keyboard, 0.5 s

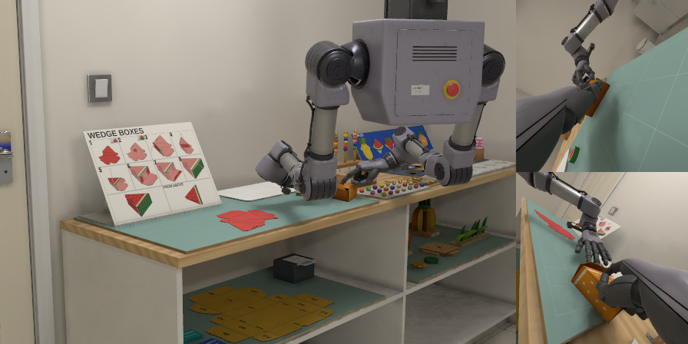R 346 461 2336, -41 91 1, -91 -41 2, 0, tips 33 78 95, 27 111 121, 5 40 64, -11 37 59, -27 36 54. L 174 490 2272, 20 86 47, -88 36 -30, 25, tips 56 -104 74, 30 -143 97, 5 -145 111, -20 -145 97, -44 -122 85. Base. Camera 1297, 0 17 99, 100 0 0

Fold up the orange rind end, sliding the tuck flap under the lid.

R> index 0 -2 -1 L> d6 r6 w7 i2 q1 j1 z3 middle 0 -4 -5
